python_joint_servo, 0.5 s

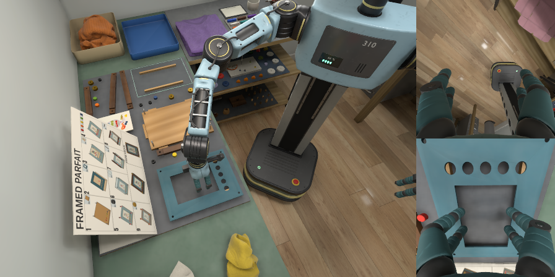R joints 85 37 -109 56 99 -70 -27, 588 -316 840, 0 0 -100, 71 71 0, 68, tips 19 -42 131, 19 42 131, -19 42 131, -19 -42 131. L joints 93 69 -84 109 -86 98 -50, 447 310 1020, 0 0 -100, 0 -100 0, 112, tips 19 66 131, 19 -66 131, -19 -66 131, -19 66 131. Torso joints 703. Base. Camera 880 -138 1636, -49 -23 -84, -42 91 -1
right.servo_j([1.485, 0.646, -1.895, 0.982, 1.723, -1.216, -0.464])
right.gripper.move(0.068)
right.move_thumb(0.019, -0.042, 0.131)
right.move_index(0.019, 0.042, 0.131)
right.move_middle(-0.019, 0.042, 0.131)
right.move_ring(-0.019, -0.042, 0.131)
left.servo_j([1.619, 1.204, -1.470, 1.895, -1.507, 1.703, -0.874])
left.gripper.move(0.112)
left.move_thumb(0.019, 0.066, 0.131)
left.move_index(0.019, -0.066, 0.131)
left.move_middle(-0.019, -0.066, 0.131)
left.move_ring(-0.019, 0.066, 0.131)
torso.move(0.703)
base.move(0.000, 0.000, 0.000)

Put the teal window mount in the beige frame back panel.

right.servo_j([1.432, 0.604, -1.928, 0.919, 1.749, -1.155, -0.487])
right.gripper.move(0.073)
right.move_thumb(0.019, -0.045, 0.131)
right.move_index(0.019, 0.045, 0.131)
right.move_middle(-0.019, 0.045, 0.131)
right.move_ring(-0.019, -0.045, 0.131)
left.servo_j([1.618, 1.205, -1.471, 1.896, -1.509, 1.701, -0.874])
torso.move(0.704)
